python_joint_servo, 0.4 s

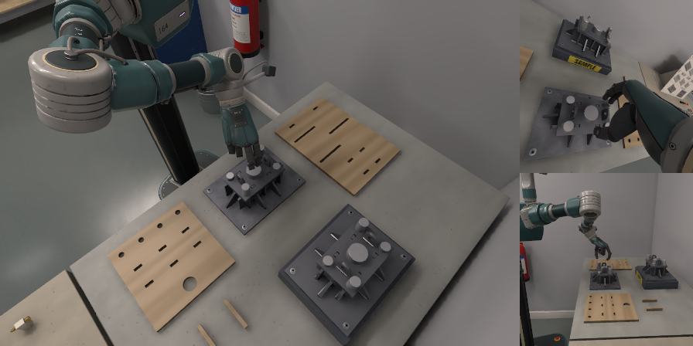R joints 107 41 -124 130 -125 89 -46, 452 -145 1016, 2 0 -100, 77 -64 1, 58, tips 15 10 124, 24 83 126, 6 83 125, -10 40 61, -22 40 56. Torso joints 781. Base. Camera 730 -512 1641, -30 44 -84, 85 53 -2
arm.servo_j([1.865, 0.711, -2.158, 2.277, -2.175, 1.559, -0.808])
arm.gripper.move(0.058)
arm.move_thumb(0.015, 0.010, 0.124)
arm.move_index(0.024, 0.083, 0.126)
arm.move_middle(0.006, 0.083, 0.125)
arm.move_ring(-0.010, 0.040, 0.061)
arm.move_little(-0.022, 0.040, 0.056)
torso.move(0.781)
base.move(0.000, 0.000, 0.000)

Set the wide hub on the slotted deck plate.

arm.servo_j([2.038, 0.698, -2.028, 2.482, -1.904, 1.696, -0.713])
arm.gripper.move(0.060)
arm.move_thumb(0.015, 0.009, 0.124)
arm.move_index(0.024, 0.084, 0.126)
arm.move_ring(-0.010, 0.040, 0.065)
arm.move_little(-0.022, 0.040, 0.058)
